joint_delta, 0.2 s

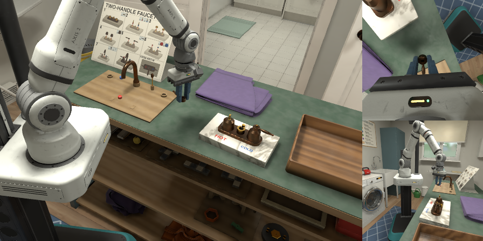R joints -43 26 115 -2 39 93, 407 316 129, 2 -2 -100, -75 -66 0, 23. Torso joints 579. Base. Camera 461 -622 753, -5 79 -61, 99 10 6

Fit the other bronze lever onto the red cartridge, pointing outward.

R549523439502534386477 B500500500
